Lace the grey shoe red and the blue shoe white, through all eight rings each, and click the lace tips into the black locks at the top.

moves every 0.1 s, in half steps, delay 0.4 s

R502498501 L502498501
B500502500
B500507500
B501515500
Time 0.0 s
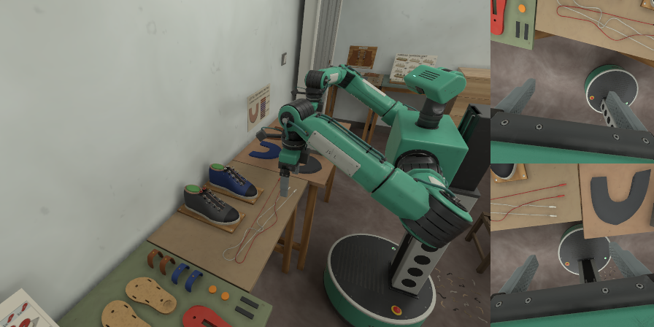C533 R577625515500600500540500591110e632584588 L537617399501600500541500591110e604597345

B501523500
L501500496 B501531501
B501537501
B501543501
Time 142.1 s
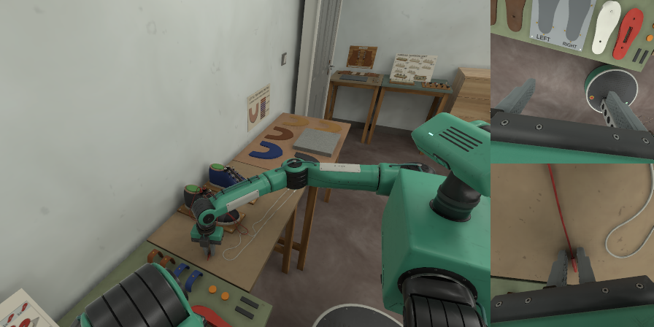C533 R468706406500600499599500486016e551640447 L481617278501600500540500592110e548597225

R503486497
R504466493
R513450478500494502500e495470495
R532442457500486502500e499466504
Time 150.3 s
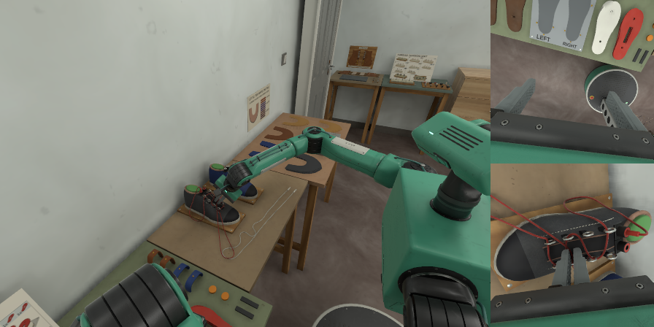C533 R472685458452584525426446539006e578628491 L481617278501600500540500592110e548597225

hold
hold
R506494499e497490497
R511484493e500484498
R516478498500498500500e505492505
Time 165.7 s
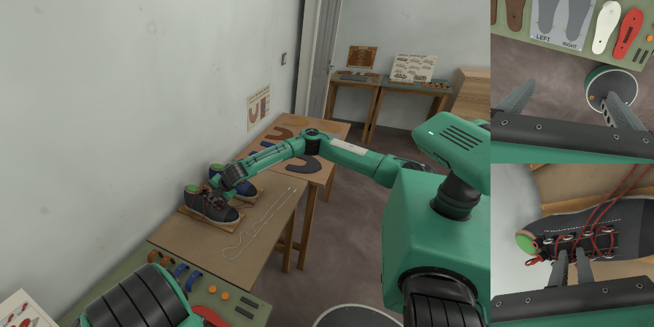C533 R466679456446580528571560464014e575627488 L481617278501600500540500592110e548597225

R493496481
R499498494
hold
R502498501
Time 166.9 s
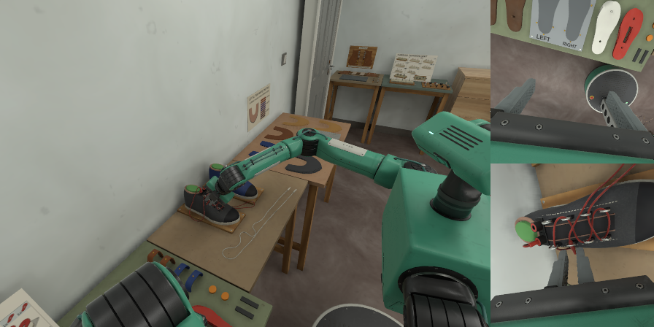C533 R463679450451579538573560468014e567625479 L481617278501600500540500592110e548597225

R501504506502500500500
hold
hold
R502500501500500500487
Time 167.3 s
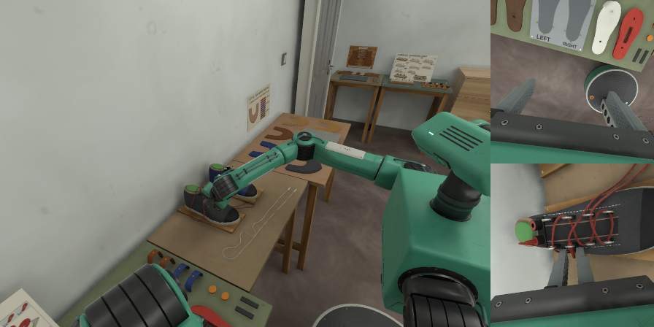C533 R461682451457576548575560472014e563625473 L481617278501600500540500592110e548597225

hold
hold
hold
R499500494
R493500481
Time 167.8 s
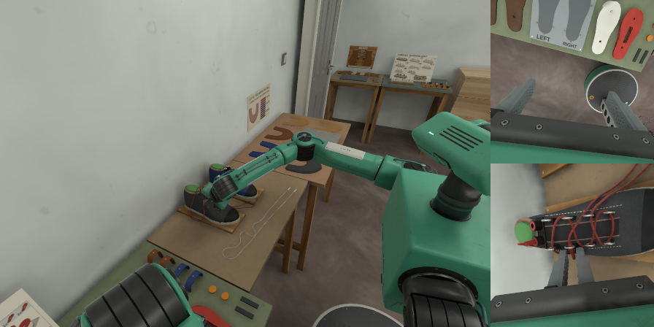C533 R461682451457576548575560473006e563625473 L481617278501600500540500592110e548597225

R489496466491496496500
R492490451475488490500e490500484
R497492439463480483500
R505496429455472476500
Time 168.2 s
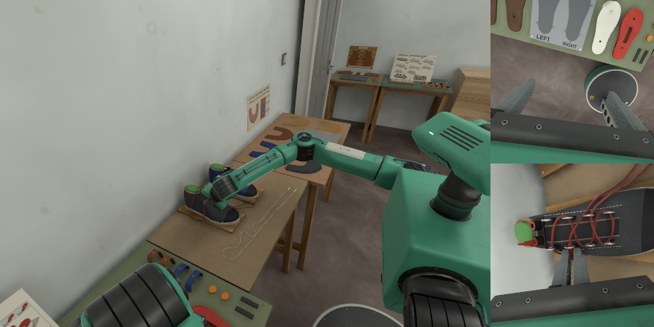C533 R461682450457576548575560473006e562626472 L481617278501600500540500592110e548597225

R513516419459466469500
R521540412474460461500
R528558406488458460500
R530562406494458460500e464530412
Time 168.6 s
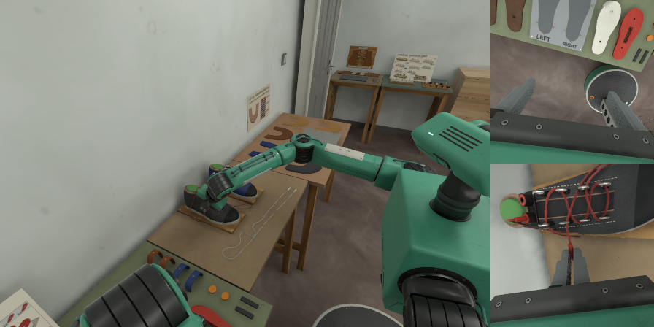C533 R459681438461588528584546470006e561627470 L481617278501600500540500592110e548597225

R529558408496464466500
R524544414497476478500
R516534418497486488500
R512524425
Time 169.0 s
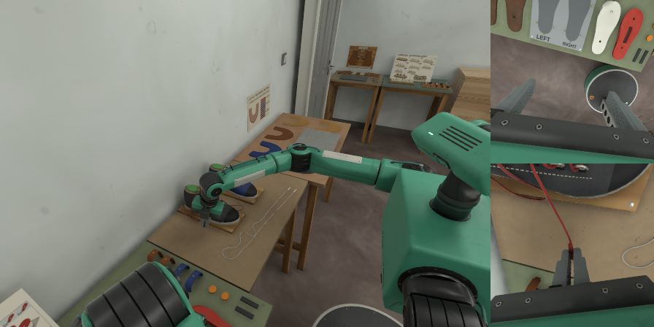C533 R464691419485599503598515491006e554635456 L481617278501600500540500592110e548597225

R508520449
R504516491
R500516518
R500514527
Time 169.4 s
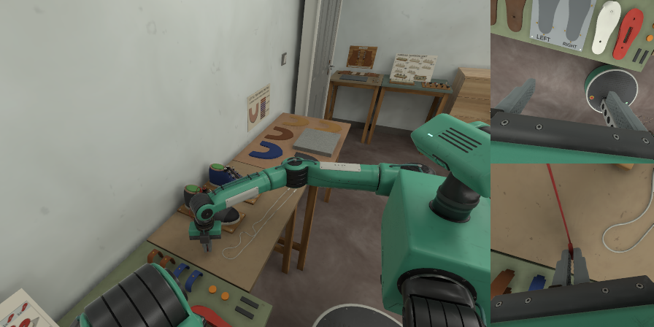C533 R467701400500600499600500508006e550640442 L481617278501600500540500592110e548597225

R500510518
R502504508
hold
hold
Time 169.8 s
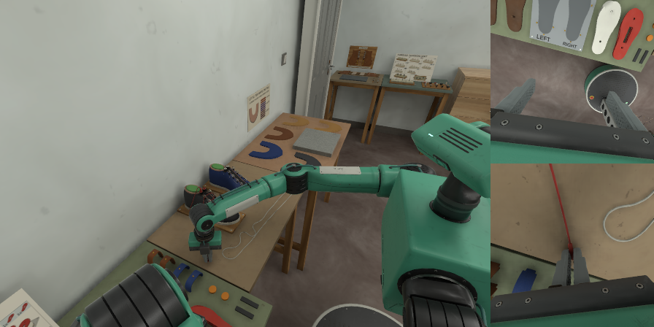C533 R468705398500600499600500508006e550642442 L481617278501600500540500592110e548597225

hold
hold
R502498501500500500510
hold
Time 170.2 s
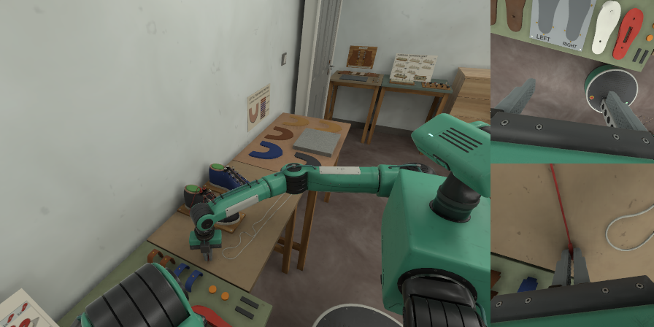C533 R467706400500600500600500508006e550643442 L481617278501600500540500592110e548597225

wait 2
R503496503
R502492510
R502492518e503490505
R502494526
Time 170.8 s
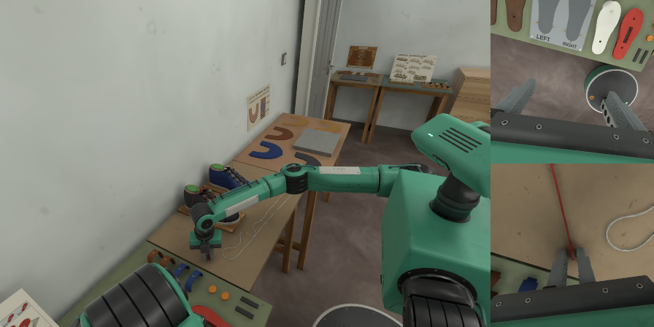C533 R467706400500600500600500508016e550643442 L481617278501600500540500592110e548597225

R500498527
R501504520
R501504512
hold
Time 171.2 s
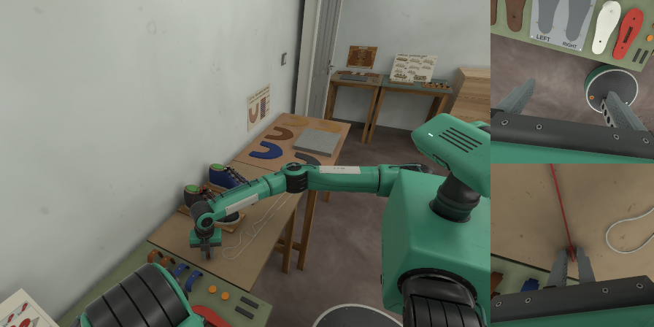C533 R467705402500600500600500508016e551641444 L481617278501600500540500592110e548597225

hold
hold
hold
hold
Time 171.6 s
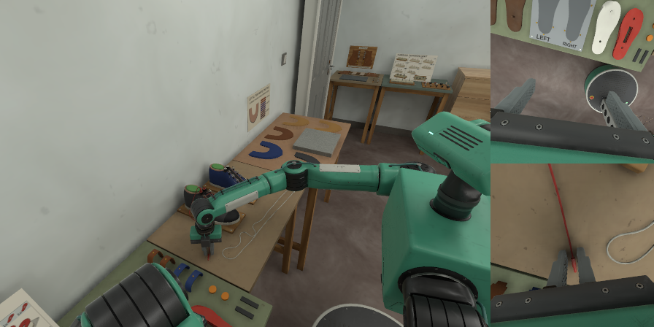C533 R467706406500600500600500508016e551642445 L481617278501600500540500592110e548597225

hold
hold
hold
hold
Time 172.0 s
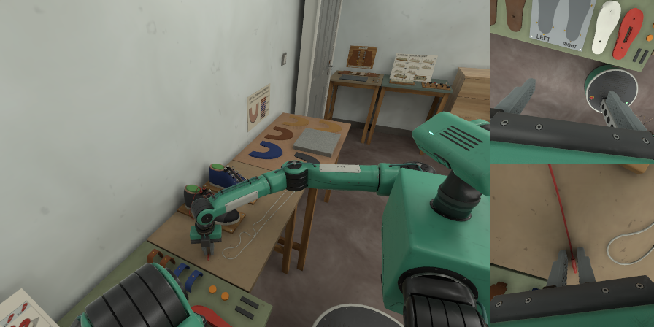C533 R467706406500600500600500508016e551642445 L481617278501600500540500592110e548597225

hold
hold
hold
hold
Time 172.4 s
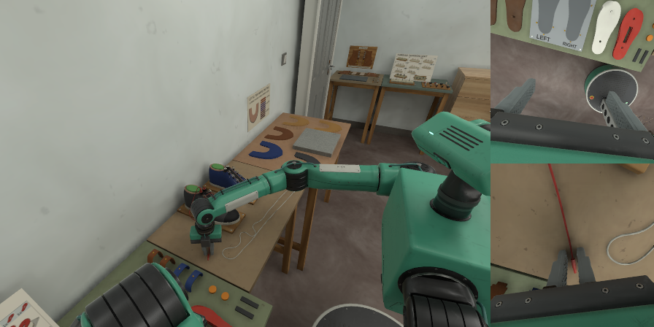C533 R467706406500600500600500508016e551642445 L481617278501600500540500592110e548597225

hold
hold
hold
hold
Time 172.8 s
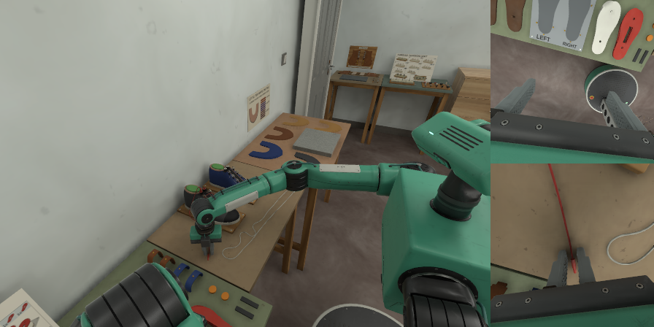C533 R467706406500600500600500508016e551642445 L481617278501600500540500592110e548597225

hold
hold
hold
hold
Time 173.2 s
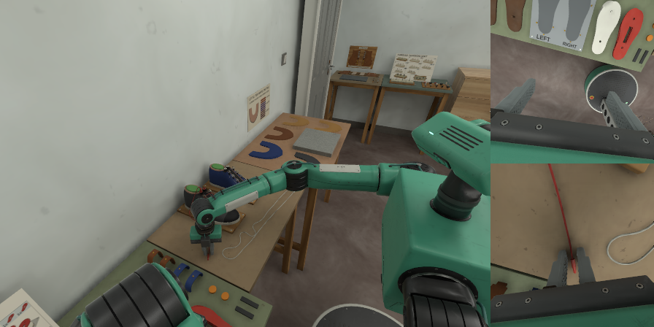C533 R467706406500600500600500508016e551642445 L481617278501600500540500592110e548597225

hold
hold
hold
hold
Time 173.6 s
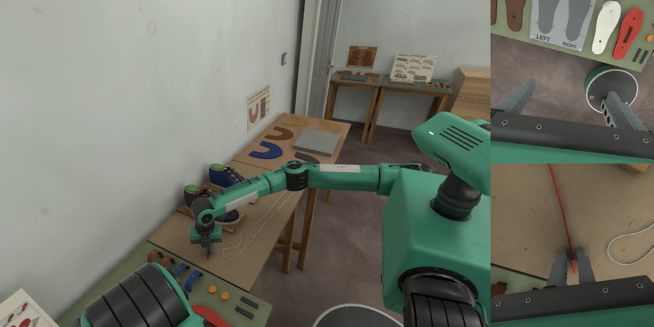C533 R467706406500600500600500508016e551642445 L481617278501600500540500592110e548597225

hold
hold
hold
hold
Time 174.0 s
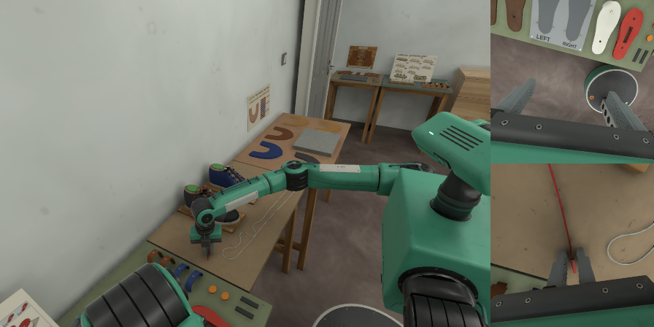C533 R467706406500600500600500508016e551642445 L481617278501600500540500592110e548597225

hold
hold
hold
hold
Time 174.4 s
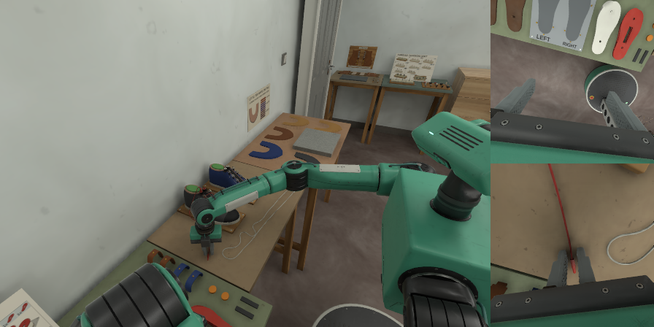C533 R467706406500600500600500508016e551642445 L481617278501600500540500592110e548597225

hold
R504498501500500502484
hold
R502498501500500500500
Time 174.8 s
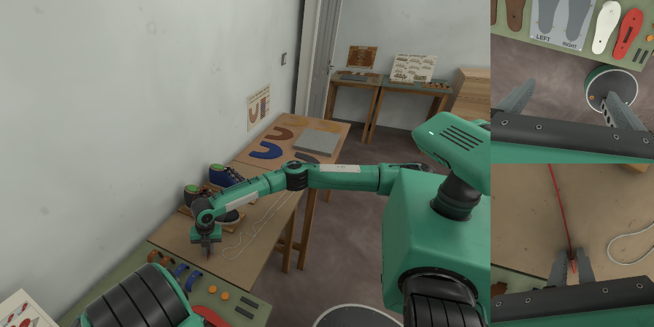C533 R467706406500600500600500508016e551642445 L481617278501600500540500592110e548597225

hold
R504496499
R505482495
R503462489
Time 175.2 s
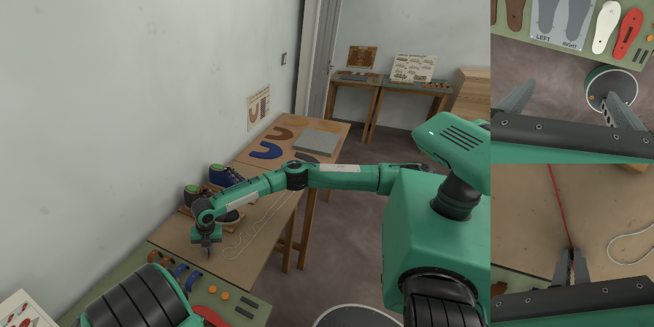C533 R467706406499600500600501507006e551642446 L481617278501600500540500592110e548597225

R509440471500490500500
R515428453500478500500
R519420435500468500500
R524418424500462500500e489456464
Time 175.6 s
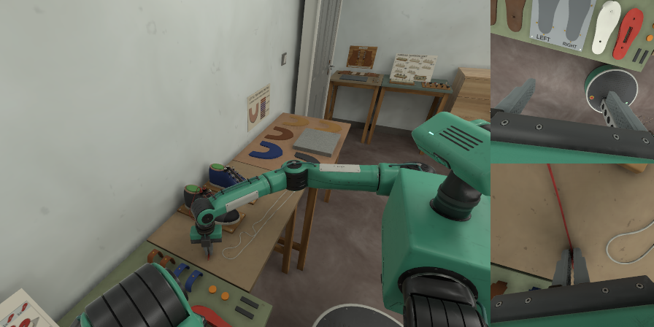C533 R467703405500600500600500507006e551640446 L481617278501600500540500592110e548597225

R527416417500458500500e488452453
R526414415500458500500e494454450
R526414413500458500500e493456440
R526414415500458500500
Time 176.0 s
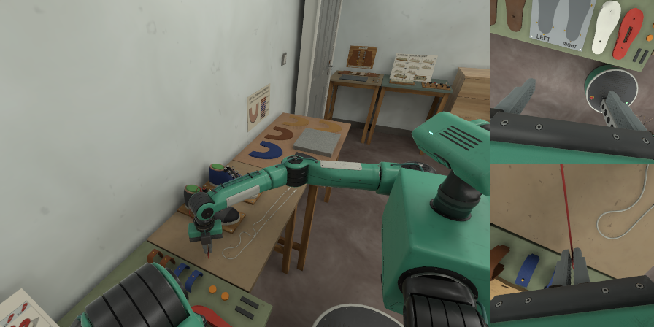C533 R470688394500600500597500525006e550631441 L481617278501600500540500592110e548597225

R526422421500460500500
R522428433500460500500
R512446474502456501500
R500464523507452502500
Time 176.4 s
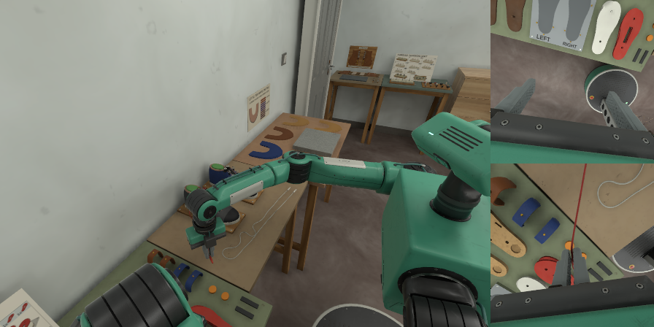C533 R475670375500600500584500554006e548621430 L481617278501600500540500592110e548597225

R486486569509454502500
R481502596509454502500e502496543
R480510608511456501500e505498552
R480508608511454501500e506498550
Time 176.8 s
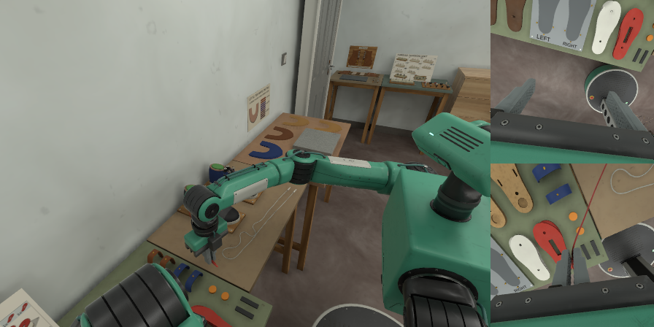C533 R478656365499600502562499578006e549615424 L481617278501600500540500592110e548597225

R479508606511454501500
R480508608511454503500
R482510608511454503500
R484510609511454503500
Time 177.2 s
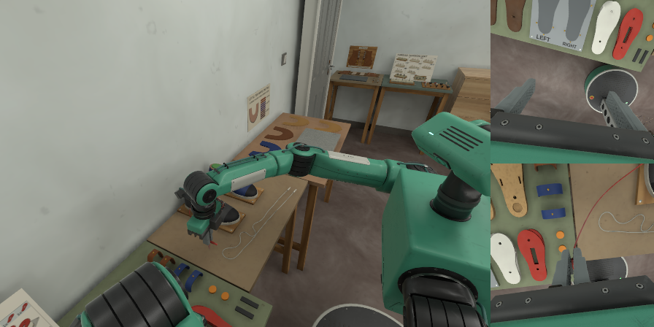C533 R473657385497600508532493594006e550614436 L481617278501600500540500592110e548597225

R483510603512452505500
R482510599514450507500e519502553
R480512592517446512500e522500556
R475512582519442520500e528504563
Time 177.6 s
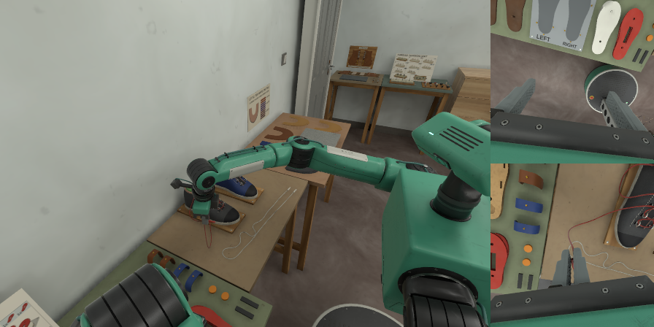C533 R468659408492599514498486599006e553616449 L481617278501600500540500592110e548597225

R476514570519440526500
R478514561518440531500
R487518557517442533500
R496522557513446534500
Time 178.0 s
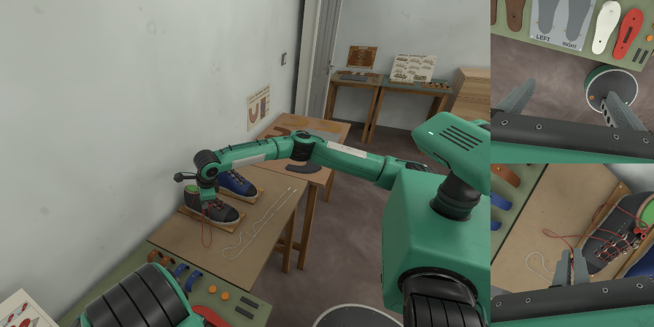C533 R463662429478596519462474589006e559616463 L481617278501600500540500592110e548597225

R505524552508450531500
R510522549505456528500e564536573
R512518540504466524500
R510514531502474518500
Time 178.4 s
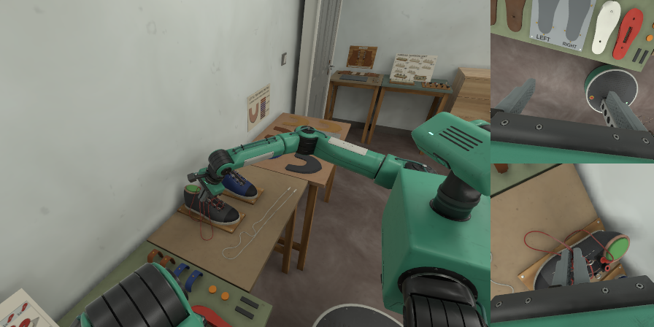C533 R459667442450585515436452560006e569622482 L481617278501600500540500592110e548597225

R506506517500484510500
hold
hold
hold
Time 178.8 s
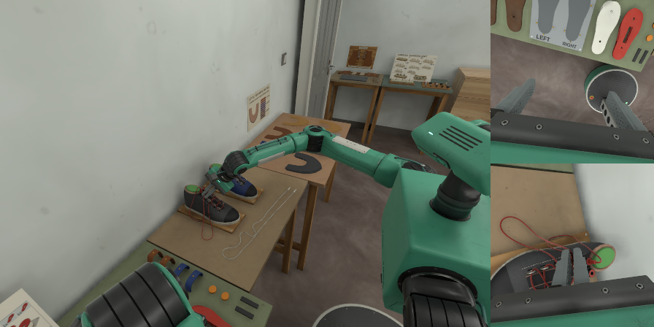C533 R460672452432573500432437538006e581628495 L481617278501600500540500592110e548597225

hold
hold
hold
hold
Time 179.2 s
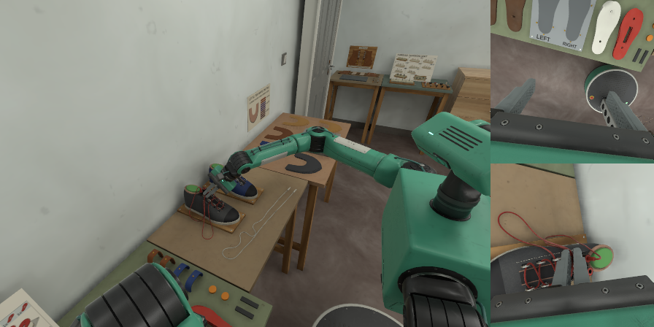C533 R461672453430572497432435535006e582629496 L481617278501600500540500592110e548597225

R503500503
R501502506500498500500
R502504508502498500500
R502502508
R501502506502498501500
R501502506
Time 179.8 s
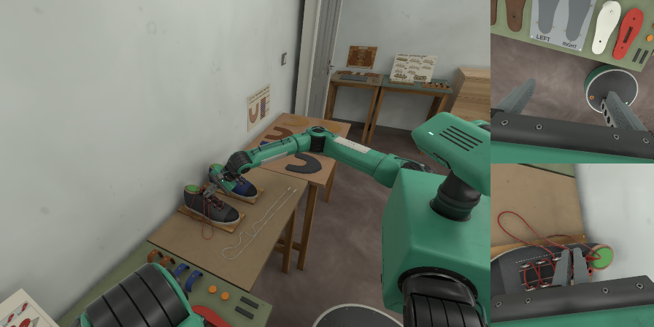C533 R461673454430572497432435534006e583630496 L481617278501600500540500592110e548597225

R502502508502498500500
R503502512
R505500511
R507500511
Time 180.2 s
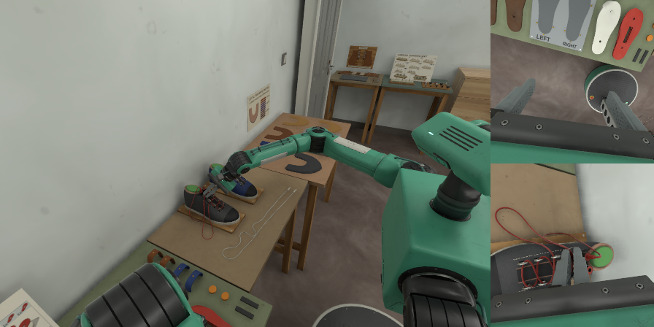C533 R460674455430572497432435532006e583630496 L481617278501600500540500592110e548597225

R504500509
R502502510
R502502510
R504502509
